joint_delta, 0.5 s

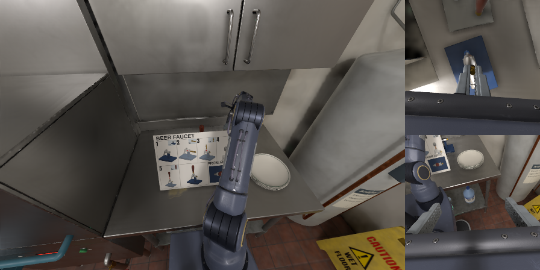R joints -2 -22 -8 106 33 88 96, 281 -171 424, 17 81 -56, 98 -20 0, 110. L joints 55 32 -19 56 -19 74 -86, 197 751 157, -33 14 -93, 39 92 0, 7. Torso joints 576. Base. Head 84 42. Camera -20 85 707, 8 74 -67, 99 -10 0

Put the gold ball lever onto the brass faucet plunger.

L501502500503500496501519 B500500500
